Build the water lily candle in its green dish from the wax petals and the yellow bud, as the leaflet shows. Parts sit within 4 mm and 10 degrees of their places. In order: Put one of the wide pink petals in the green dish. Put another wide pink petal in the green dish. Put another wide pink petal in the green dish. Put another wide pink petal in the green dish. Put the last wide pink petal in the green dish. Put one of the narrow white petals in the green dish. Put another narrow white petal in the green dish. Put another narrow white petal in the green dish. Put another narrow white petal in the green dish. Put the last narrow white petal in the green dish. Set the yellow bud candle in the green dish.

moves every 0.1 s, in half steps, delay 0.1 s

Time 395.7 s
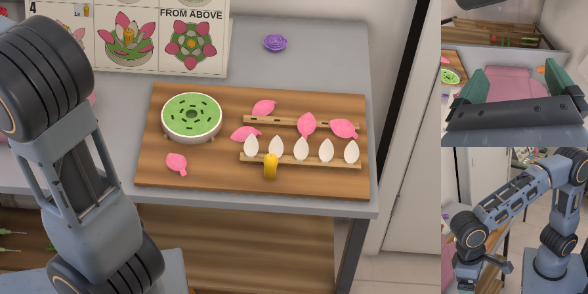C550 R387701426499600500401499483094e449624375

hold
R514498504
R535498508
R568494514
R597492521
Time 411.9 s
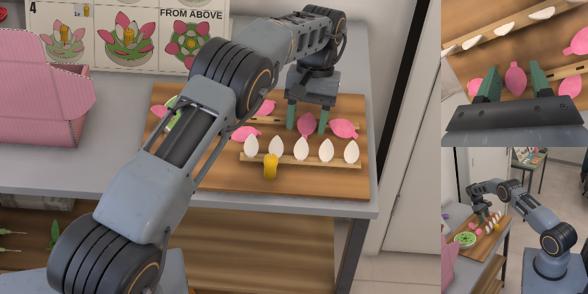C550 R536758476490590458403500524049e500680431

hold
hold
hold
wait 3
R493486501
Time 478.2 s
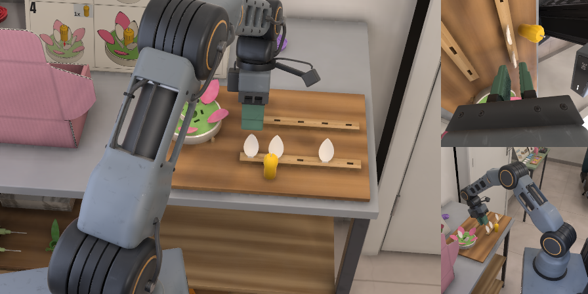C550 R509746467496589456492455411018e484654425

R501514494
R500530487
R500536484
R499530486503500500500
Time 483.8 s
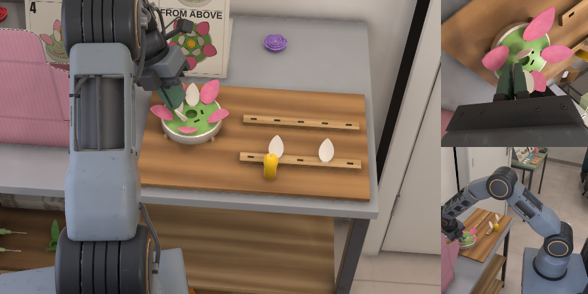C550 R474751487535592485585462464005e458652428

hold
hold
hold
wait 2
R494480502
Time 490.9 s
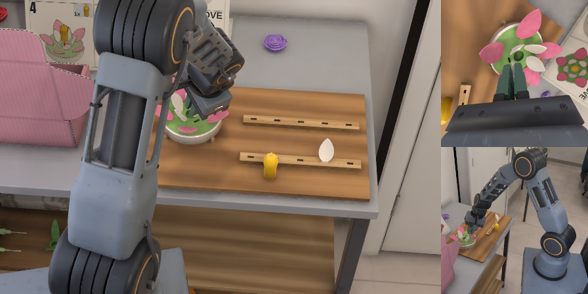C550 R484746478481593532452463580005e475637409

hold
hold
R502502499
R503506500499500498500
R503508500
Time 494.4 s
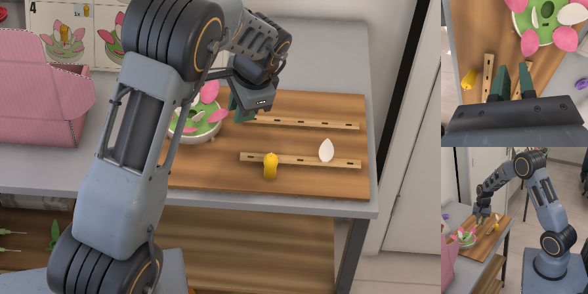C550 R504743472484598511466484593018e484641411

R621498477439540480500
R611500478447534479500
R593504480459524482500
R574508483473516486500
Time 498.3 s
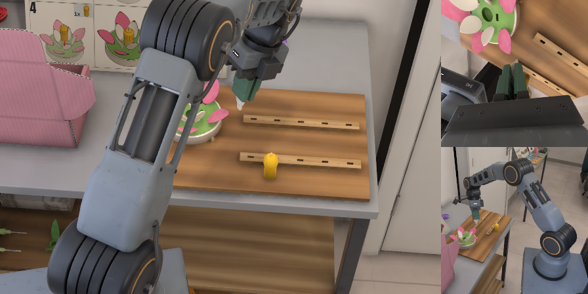C550 R505737478473594481581533549005e486650420

R426524536499542506500
R454542523501520504500
R479550509
R493544504
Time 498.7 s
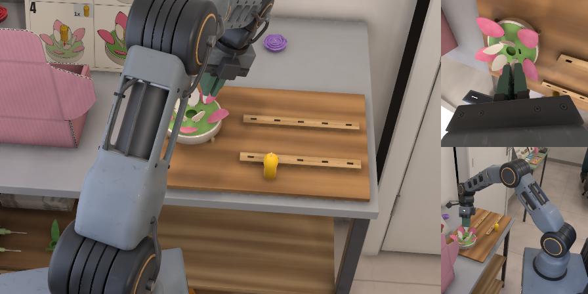C550 R488742486464593492591537521005e481650423

R500524500
R500508500
hold
R500500500
hold
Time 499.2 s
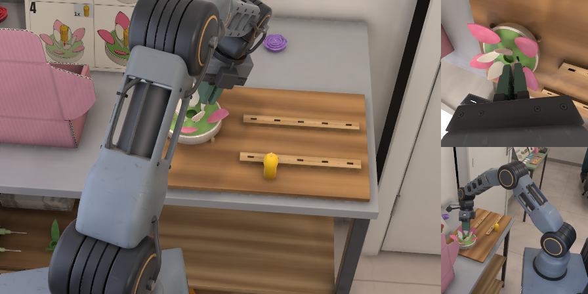C550 R488747486464593492591537521005e481653425

R500504500
R497508500
R497510500
R497508500
R500506500
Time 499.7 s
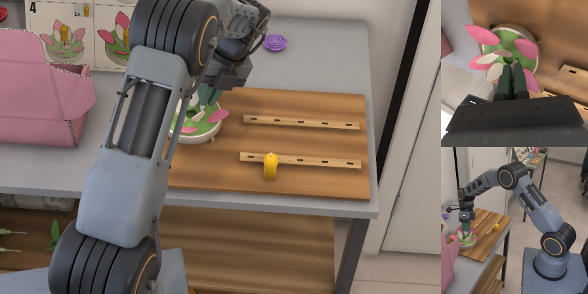C550 R488748486464593492591537521005e481653425

R500508500
R501508502500500503500
R500508500
R500508500498500504500
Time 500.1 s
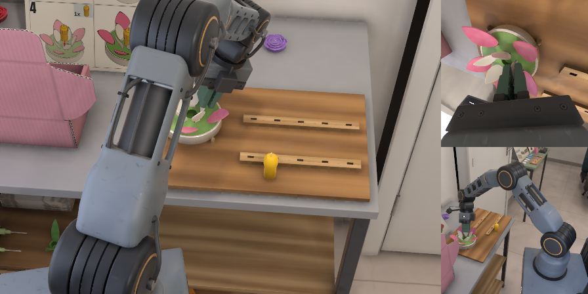C550 R488750486464593492590537521005e482654426

R500508500498500504500
hold
hold
hold
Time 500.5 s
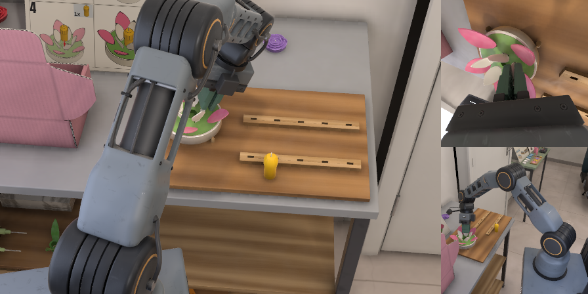C550 R488751486461592491590540520005e483656427

R500500500500500500510
R500500500500500500508
hold
hold
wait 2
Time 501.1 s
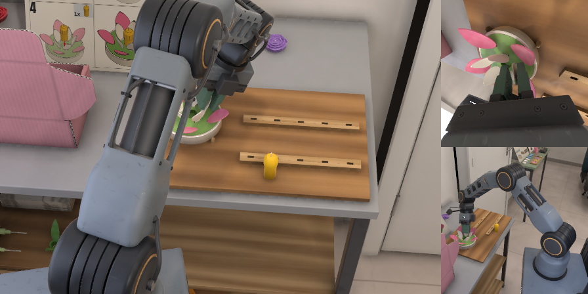C550 R488751486462592491590539521015e483656427

hold
hold
R508482501
R517464499500500500527
R528458487500502497500
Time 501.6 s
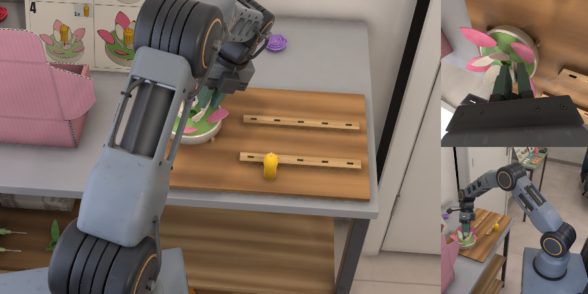C550 R489749486462592491590539521013e483656426

R536466468501504492500
R553472435502510477500
R571474407503518466500
R583476390505522459500
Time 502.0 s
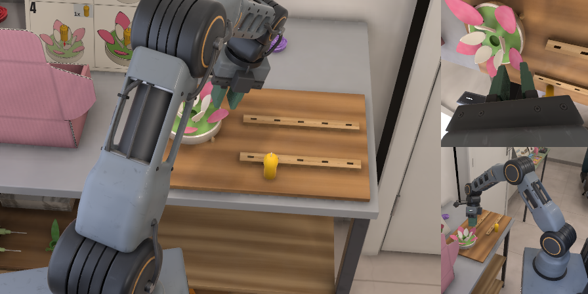C550 R498742477471596494594529516025e483648419

R582480388505520459500
R569488404506516466500
R551498424504512476500
R533512452501506486500
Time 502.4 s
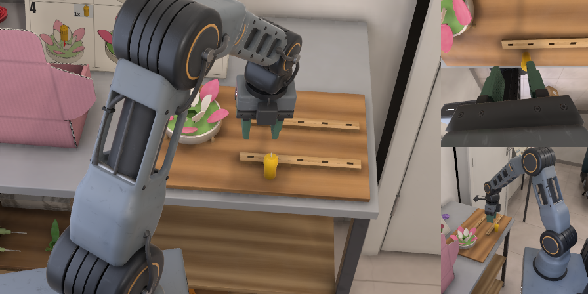C550 R514739456496600501600504503040e481635402

R516520476
R505516493
hold
hold
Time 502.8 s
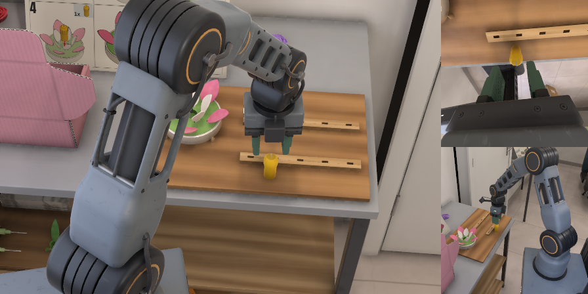C550 R517742451500600502600500502040e482634400

R500500500
R503504500
R503518500
R504534502497498500500
R503540503
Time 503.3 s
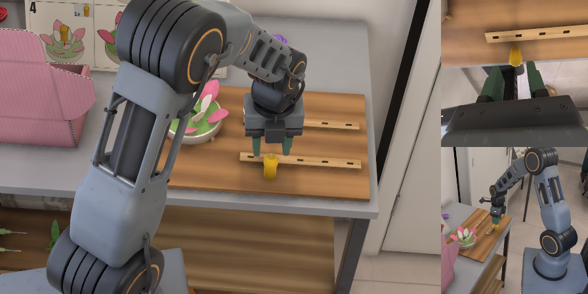C550 R517743451500600502600500502040e483635401

R501538502
R500530500
R500522500
R500512500
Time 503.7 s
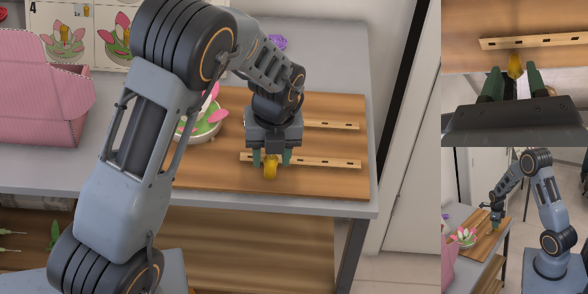C550 R518751451500600500600500503040e486638405

hold
hold
R500498500500500500477
hold
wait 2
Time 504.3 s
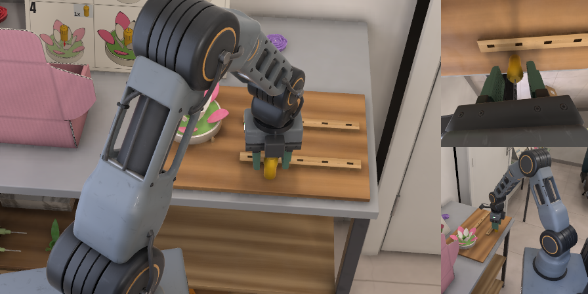C550 R518752451500600500600500503040e486639406

hold
hold
hold
hold
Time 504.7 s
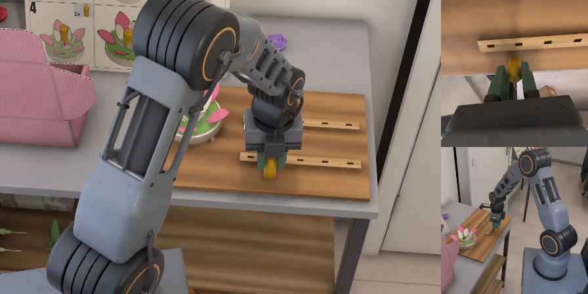C550 R518752451500600500600500503023e486639406

hold
R500500500500500500494
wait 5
R495486504
R489470509500498500500
R470458527500490500500
R450452546500480500500
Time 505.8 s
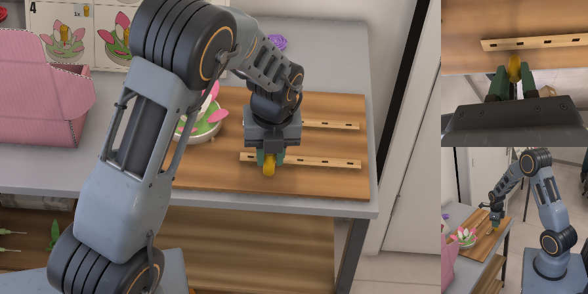C550 R517749452500600500600500503023e485637405

R430446566500470500500
R418444576500464500500
R410448582498460501500
R408456584498458501500
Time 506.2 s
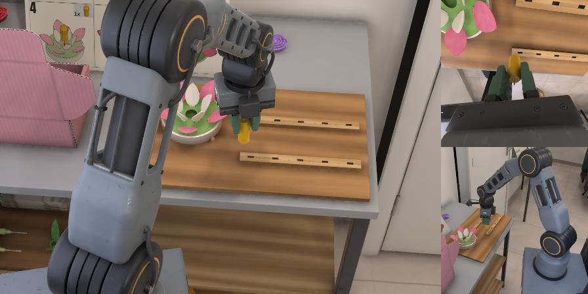C550 R505740462501600500598499519023e476635405

R413472580501462502500
R424490571501468502500
R446518550501480502500
R469542528
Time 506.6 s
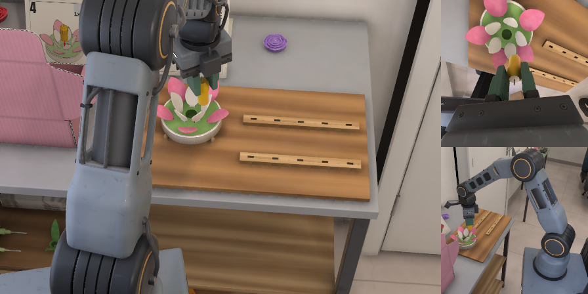C550 R485732480500600500588500548023e469637411

R486550511
R495540504500500500500
R500522500
R502508499
